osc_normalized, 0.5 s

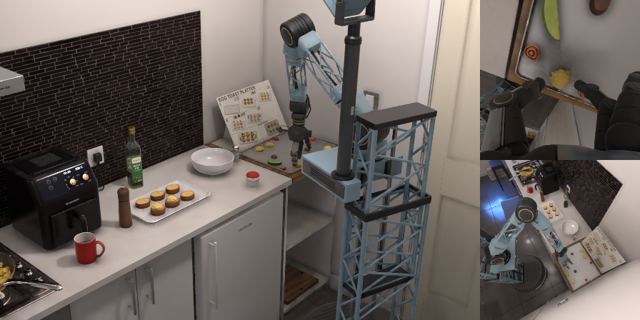R 595 -32 49, 1 0 -100, 67 -74 0, 56, tips 0 -40 176, 30 122 159, 0 38 178, -30 125 157. Camera -1778 1578 1354, 80 -43 -42, -48 -88 0

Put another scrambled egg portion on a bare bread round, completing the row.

[-0.005, -0.007, -0.064, 0.000, 0.000, 0.000, 0.26, 0.000, 0.000, 0.000, 0.000, 0.000, 0.000, 0.000, 0.000, 0.000, 0.000, 0.000, 0.000]
